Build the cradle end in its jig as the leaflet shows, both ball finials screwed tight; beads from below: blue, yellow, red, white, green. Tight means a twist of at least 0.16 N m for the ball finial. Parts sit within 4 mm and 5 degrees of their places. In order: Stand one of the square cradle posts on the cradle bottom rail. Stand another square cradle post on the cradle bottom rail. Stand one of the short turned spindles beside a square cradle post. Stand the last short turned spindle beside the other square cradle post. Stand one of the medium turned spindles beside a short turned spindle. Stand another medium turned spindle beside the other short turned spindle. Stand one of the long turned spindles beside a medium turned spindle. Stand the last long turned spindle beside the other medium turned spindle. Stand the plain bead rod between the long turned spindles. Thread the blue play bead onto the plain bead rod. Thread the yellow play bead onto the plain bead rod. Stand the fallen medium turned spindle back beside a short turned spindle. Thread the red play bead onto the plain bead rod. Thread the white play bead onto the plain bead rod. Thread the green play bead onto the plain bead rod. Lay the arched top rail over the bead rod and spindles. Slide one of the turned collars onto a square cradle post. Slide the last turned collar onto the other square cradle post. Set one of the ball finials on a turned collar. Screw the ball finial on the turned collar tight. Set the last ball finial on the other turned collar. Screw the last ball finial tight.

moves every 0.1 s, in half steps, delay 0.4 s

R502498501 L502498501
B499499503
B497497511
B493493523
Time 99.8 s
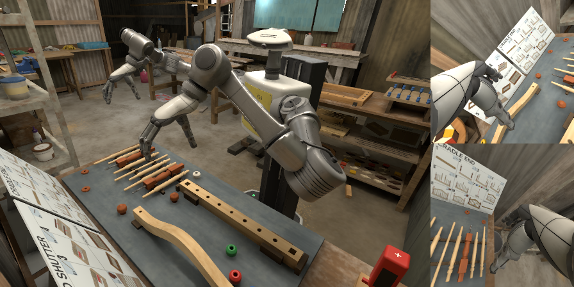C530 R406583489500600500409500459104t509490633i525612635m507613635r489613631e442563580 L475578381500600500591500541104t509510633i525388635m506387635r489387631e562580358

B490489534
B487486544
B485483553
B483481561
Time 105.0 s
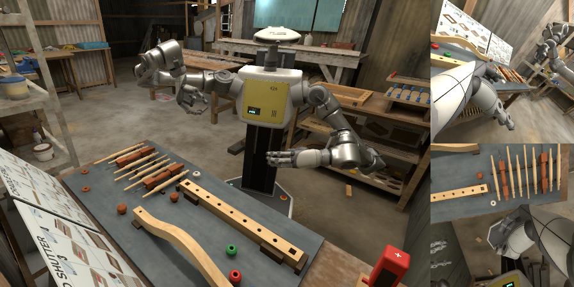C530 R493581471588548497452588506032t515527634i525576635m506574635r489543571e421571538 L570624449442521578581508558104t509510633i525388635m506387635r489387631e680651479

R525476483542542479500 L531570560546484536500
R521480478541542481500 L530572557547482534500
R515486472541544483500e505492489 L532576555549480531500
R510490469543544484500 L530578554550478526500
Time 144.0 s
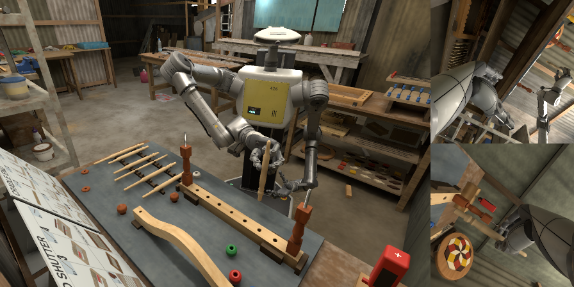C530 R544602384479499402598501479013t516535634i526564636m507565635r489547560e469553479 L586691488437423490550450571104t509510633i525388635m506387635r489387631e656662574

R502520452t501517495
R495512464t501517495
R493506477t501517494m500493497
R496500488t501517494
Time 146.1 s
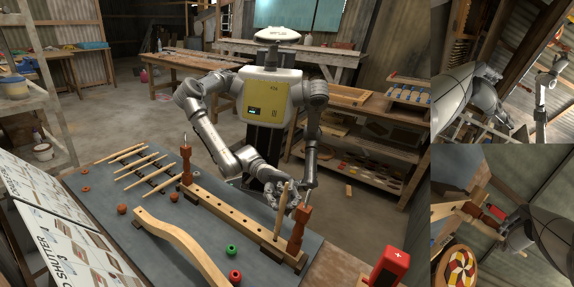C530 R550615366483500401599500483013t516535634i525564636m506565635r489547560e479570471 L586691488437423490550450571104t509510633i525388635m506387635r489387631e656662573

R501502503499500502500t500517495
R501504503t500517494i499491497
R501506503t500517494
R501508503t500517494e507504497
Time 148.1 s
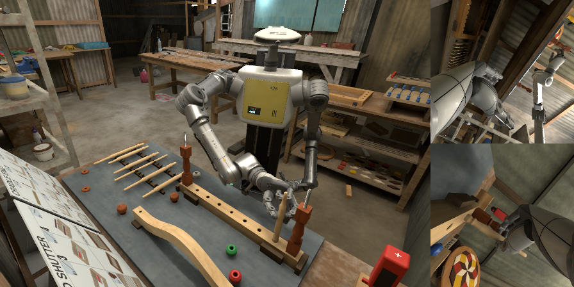C530 R551623366483500401599501483015t516534635i526565636m507565636r489547560e480576470 L586691488437423490550450571104t509510633i525388635m506387635r489387631e656662573

Rt499496500i500504500m500504500
Rt499494500i500507500m500506500r500498504
R498498503t499496500i500505499r500499505
Rt500499500r500499506
Ri499500500r500499506
hold
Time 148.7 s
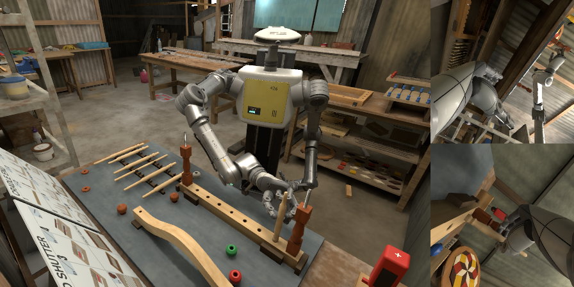C530 R551624366483500401599501483021t515531634i526568636m507569635r489547561e480576470 L586691488437423490550450571104t509510633i525388635m506387635r489387631e656662573

Rr500498504
Rr500499502
hold
hold
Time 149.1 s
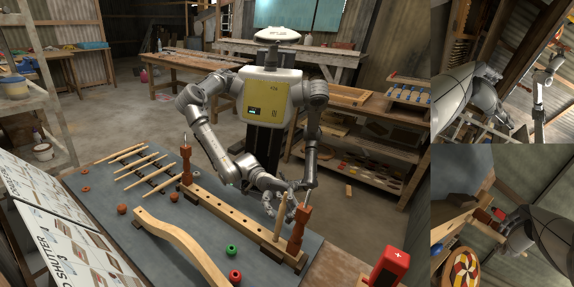C530 R550624366483500401599501483028t515529634i526572635m507572635r489545568e480576470 L586691488437423490550450571104t509510633i525388635m506387635r489387631e656662573

hold
R503498511
R502498523e493492503
R503498540e487486506
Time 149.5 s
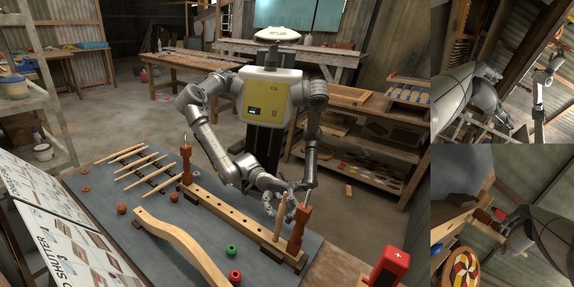C530 R550624366483500401599501483027t515529634i525572635m507573635r489543571e480576470 L586691488437423490550450571104t509510633i525388635m506387635r489387631e656662573

R498498556503500499500e480484509
R482500567510502495500e459476519
R460502572518504490500e441474529
R440502573526506485500e431470539
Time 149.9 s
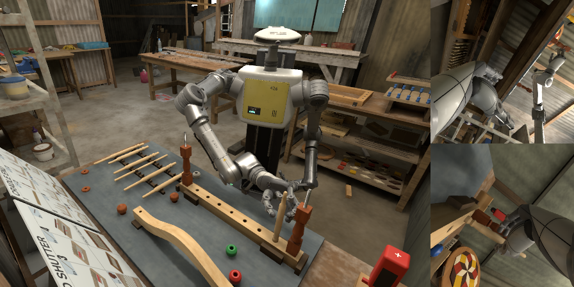C530 R551624369483500401599501483027t515529634i525572635m507573635r489543571e478575471 L586691488437423490550450571104t509510633i525388635m506387635r489387631e656662573

R427506575531508481500e425468548
R422506576533508481500e422466557
R423506574532508482500e423468563
R423506574532508482500e427470568
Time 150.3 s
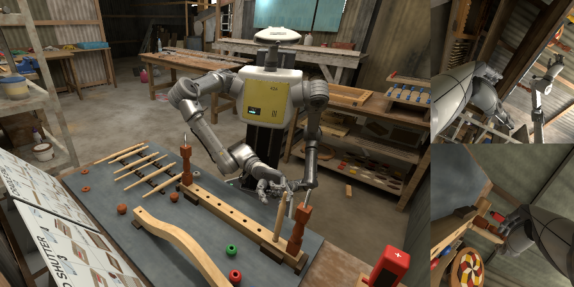C530 R545625384481511402598497481027t515529634i525572635m507573635r489543571e467568477 L586691488437423490550450571104t509510633i525388635m506387635r489387631e656662573

R421506573533508481500e427474575
R421506573535508482500
R421506573534508483500
R421506573534510483500
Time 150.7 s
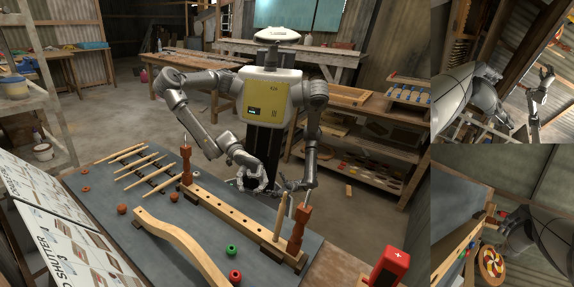C530 R529628400479536409596490474027t515529634i525572635m507573635r489543571e450561490 L586691488437423490550450571104t509510633i525388635m506387635r489387631e656662573

R421506573533510481500e446482594
R422508572533508481500
R420508571535508482500
R419508572535508482500
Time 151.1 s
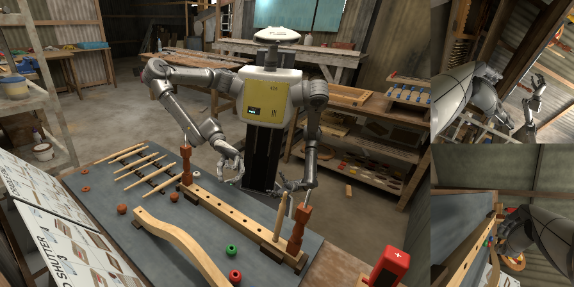C530 R511630417481560423592485465027t515529634i525572635m507573635r489543571e436557509 L586691488437423490550450571104t509510633i525388635m506387635r489387631e656662573

R419508569532508482500
R415508565528506485500
R411506560526506488500
R407504555522506490500
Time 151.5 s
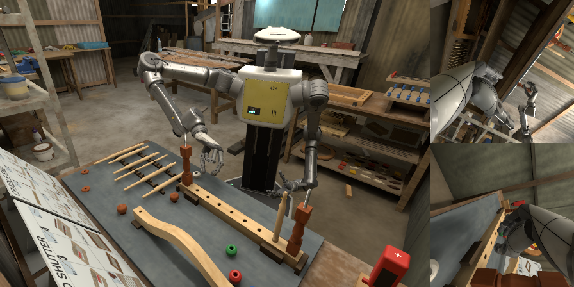C530 R495633433486580441587482455027t515529634i525572635m507573635r489543571e426555531 L586691488437423490550450571104t509510633i525388635m506387635r489387631e656662573

R403502550520506491500
R398502547517504492500
R396502546513504494500
R397502544513504494500
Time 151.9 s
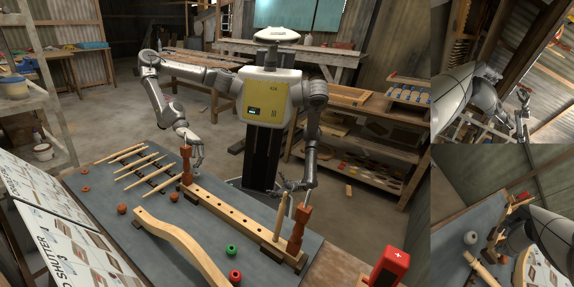C530 R476635448493591459583482447027t515529634i525572635m507573635r489543571e422555551 L586691488437423490550450571104t509510633i525388635m506387635r489387631e656662573

R397500544513504494500
R397500544513504494500
R397502544513504494500
R397502544512502496500
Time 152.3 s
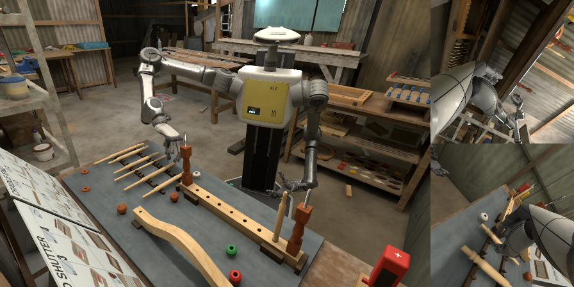C530 R454636459498595469580483443027t515529634i525572635m507573635r489543571e421556564 L586691488437423490550450571104t509510633i525388635m506387635r489387631e656662573

R397500544515504495500
R397500544515504495500
R397500544512504496500
R404500541512504496500
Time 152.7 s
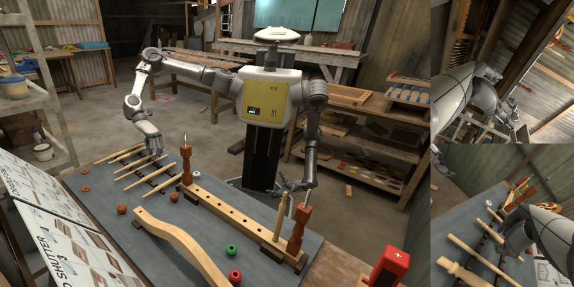C530 R432637469503597478578484440027t515529634i525572635m507573635r489543571e421557570 L586691488437423490550450571104t509510633i525388635m506387635r489387631e656662573

R416500537512502496500
R438498527508502498500e495506473
R462498516507502500500
R483496508
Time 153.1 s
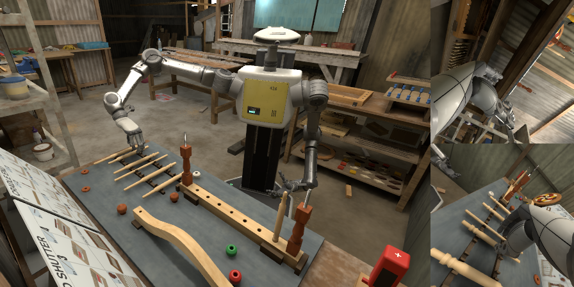C530 R410637479507599486576486436027t515529634i525572635m507573635r489543571e421559568 L586691488437423490550450571104t509510633i525388635m506387635r489387631e656662573

hold
R502498501
hold
hold
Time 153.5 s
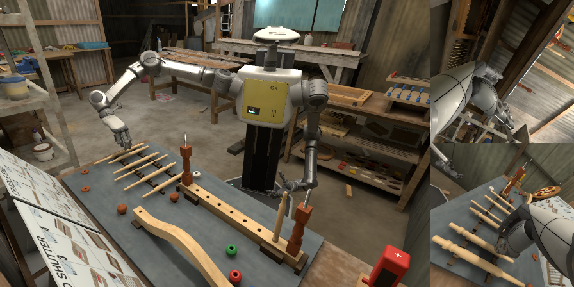C530 R398637484509599492575488435027t515529634i525572635m507573635r489543571e420560565 L586691488437423490550450571104t509510633i525388635m506387635r489387631e656662573

hold
hold
R503498499
hold
R503496499
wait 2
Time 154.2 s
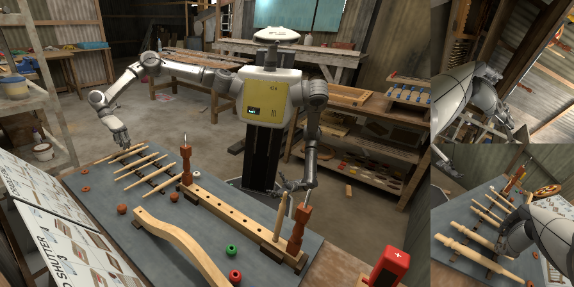C530 R398638484509599492575488435027t515529634i525572635m507573635r489543571e420560564 L586691488437423490550450571104t509510633i525388635m506387635r489387631e656662573

R503506502
R505518503
R505532503
R504540505
R502538504
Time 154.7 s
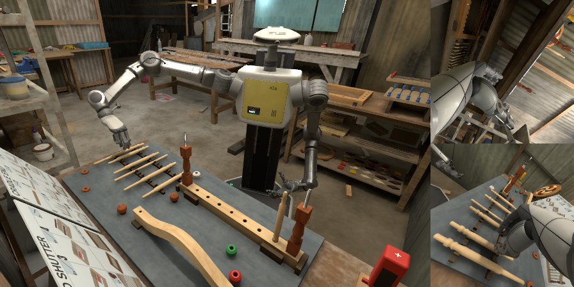C530 R398638484509599492575488435027t515529634i525572635m507573635r489543571e420560564 L586691488437423490550450571104t509510633i525388635m506387635r489387631e656662573

R503532502497502501500
R504524500
R502514501500500500500
R502506501
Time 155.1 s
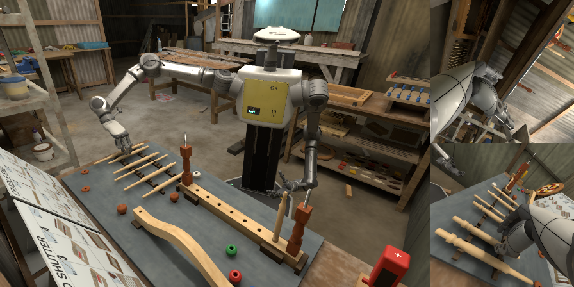C530 R399646484509599492575488435027t515529634i525572635m507573635r489543571e419563563 L586691488437423490550450571104t509510633i525388635m506387635r489387631e656662573

R502500501
hold
Rt500501500i500498500m500499500
Rt501504500i500495500m500495500
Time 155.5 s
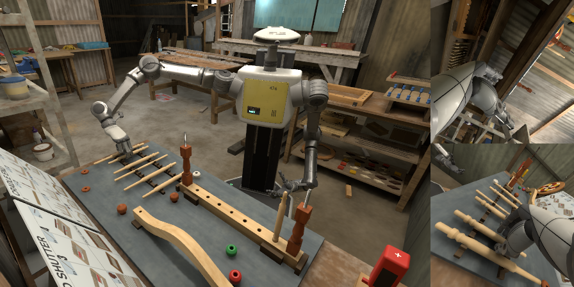C530 R399651484509599492574488434027t515529634i525572635m507573635r489543571e419565562 L586691488437423490550450571104t509510633i525388635m506387635r489387631e656662573

Ri500495500
Rt501504500i500495500m500495500
Rt501503500i500495500m500495500
Rt500503500i500495500m500495500
Rt500499500i500499500m500495500
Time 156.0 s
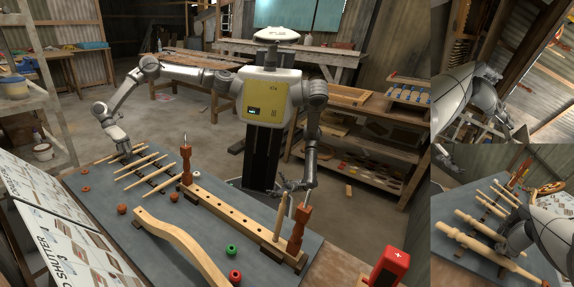C530 R399651484509599492574488434020t516532634i525568636m507569635r489543571e419565562 L586691488437423490550450571104t509510633i525388635m506387635r489387631e656662573

Rt500504499i500497499m500499499
Rt501511497i499494498m500496498r500500498
Rt502517495i499491497m500494496r500500497
Rt501517495m500493497r500500497
R502490501t501517495i498490497m499492497r500500497
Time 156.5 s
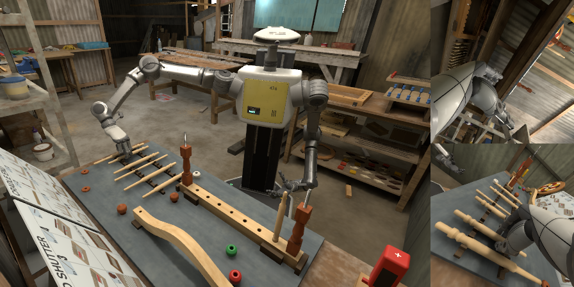C530 R399650484509599492574488434016t516533634i526565636m507564636r489543571e419565562 L586691488437423490550450571104t509510633i525388635m506387635r489387631e656662573

R502480501t501516495m499492497r500500497
R504466500499500502500t501516495r500500497
R509456496496500502500t501516495r500501497
R517452487490500508500t501516495r500501497
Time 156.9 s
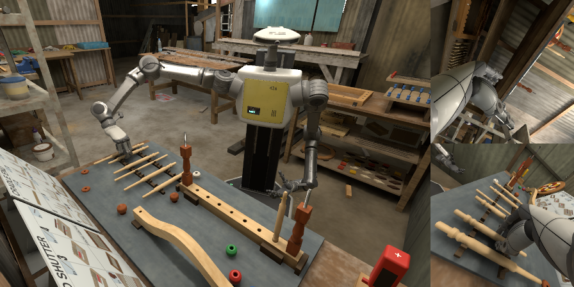C530 R399650484509599492574488434013t516535634i526564636m507564635r489543568e419565562 L586691488437423490550450571104t509510633i525388635m506387635r489387631e656662573

R528454478485502517500t501516495r500501497
R540458471479502522500t501517495
R547460466475502525500t501517495r500501498
R553462465472502525500t501517495
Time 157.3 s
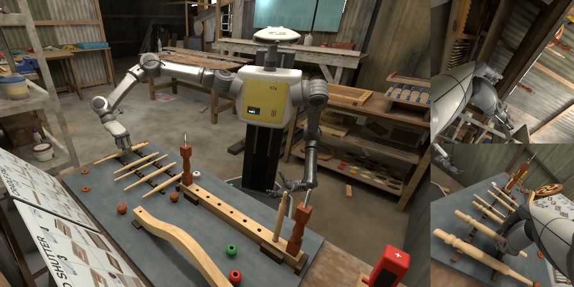C530 R400642483506599488575488435013t516535634i525564636m507564635r489544563e420561567 L586691488437423490550450571104t509510633i525388635m506387635r489387631e656662573

R555464466471502527500t501517495r500502499
R555466468471502527500t501517495
R559466471471502527500t501517495
R560470472472502525500t501517495
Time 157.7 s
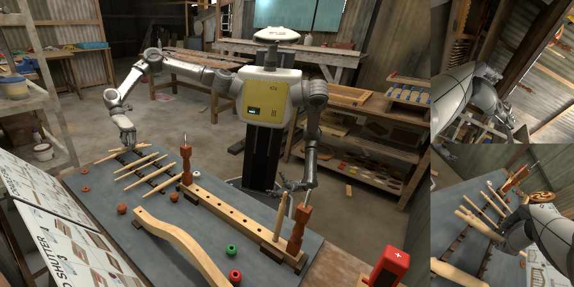C530 R409634474487595471575490435013t516535634i525564636m507564635r489545561e422557577 L586691488437423490550450571104t509510633i525388635m506387635r489387631e656662573

R558472475473502524500t501517495
R544480483481502519500t501517495
R527488491488502511500t501517495
R519490493491500506500t501517495
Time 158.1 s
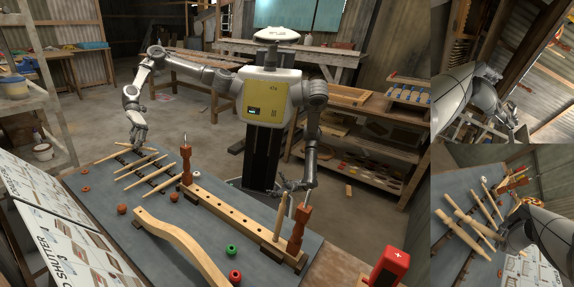C530 R420626467468582453576493435013t516535634i525564636m507564635r489547560e424555584 L586691488437423490550450571104t509510633i525388635m506387635r489387631e656662573

R518490495493500507500t501517495
R519490496493500507500t501517495
R519492496493500507500t501517495
R518492495493500507500t501517494e496514502
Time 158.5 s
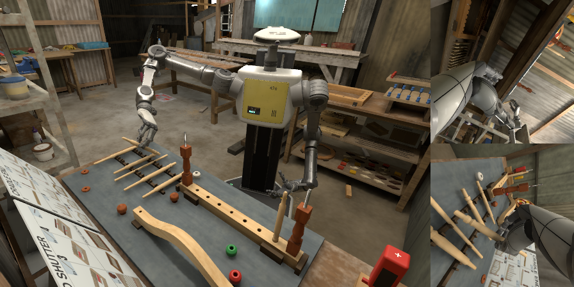C530 R426623463459573445576493435013t516535634i525564636m507564635r489547560e425556586 L586691488437423490550450571104t509510633i525388635m506387635r489387631e656662573

R524490492489500510500t501517494e495520504
R543488487482502517500t501517495e493528496
R563484478475502525500t501517495e488532485
R570482475471502527500t501517495e485540472
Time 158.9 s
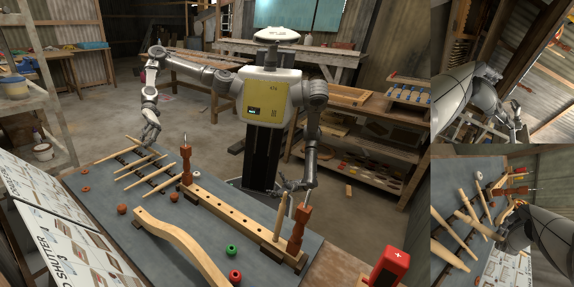C530 R430622462455568442576495435013t516535634i525564636m507564635r489547560e424557586 L586691488437423490550450571104t509510633i525388635m506387635r489387631e656662573

R570484475471502527500t501517494
R570490478473502528500t501517494
R571494481473502528500t501517494
R571498481473502528500t501517495
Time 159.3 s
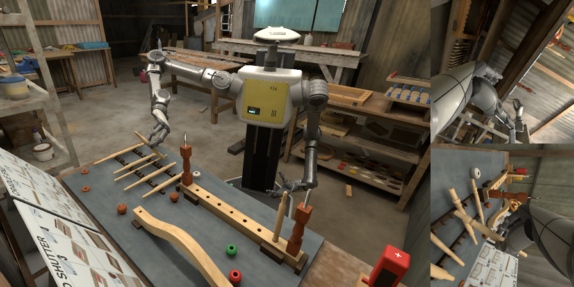C530 R440619457444549433576496435013t516535634i525564636m507564635r489547560e422564583 L586691488437423490550450571104t509510633i525388635m506387635r489387631e656662573

R571500481474502526500t501517495
R570500478476502523500t501517495
R570502478481500519500t501517495m500493497
R569502480487498513500t501517494e511568426
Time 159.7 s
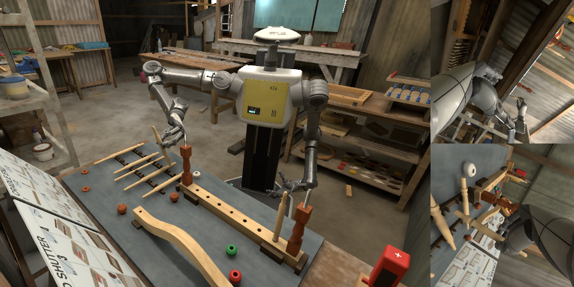C530 R455617452436522427575499434013t516535634i525564636m507564635r489547560e418579571 L586691488437423490550450571104t509510633i525388635m506387635r489387631e656662573

R569500480490498508500t501517494e514554424
R569496477495496504500t501517494e520550427
R565494472499496502500t501517495e520542430
R561494467t501517495e526538424
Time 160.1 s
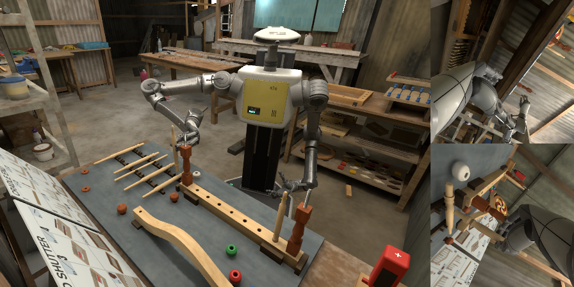C530 R470616447434503425575500434013t516535634i525564636m507564635r489547560e419598555 L586691488437423490550450571104t509510633i525388635m506387635r489387631e656662573

R558492461t501517495e532532419
R556492452500502500500t501517495e534528415
R549492448500504500500t501517494e538522417
R533492447500504500500t501517494
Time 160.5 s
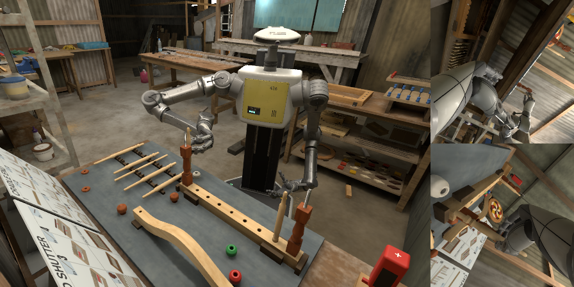C530 R484616441435500424576500435013t516535634i525564636m507564635r489547560e424608538 L586691488437423490550450571104t509510633i525388635m506387635r489387631e656662573

R512494451500504500500t501517494
R492500457t501517495
R479504466t501517495
R479502477t501517495
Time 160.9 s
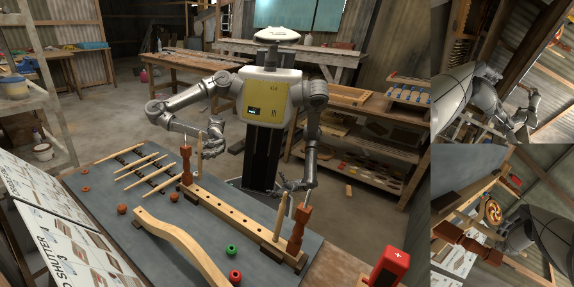C530 R493614429433500426574500433013t516535634i525564636m507564635r489547560e432612521 L586691488437423490550450571104t509510633i525388635m506387635r489387631e656662573

R487500487t501517494
Rt501517494
Rt501517494
Rt501517495
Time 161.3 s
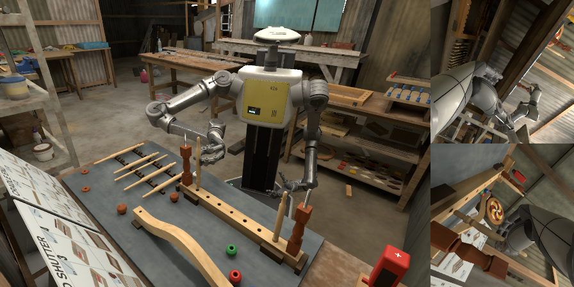C530 R490615421432500426574500432013t516535634i525564636m507564635r489547560e432612519 L586691488437423490550450571104t509510633i525388635m506387635r489387631e656662573

Rt501517495
Rt501517495
Rt501517495
Rt501517494
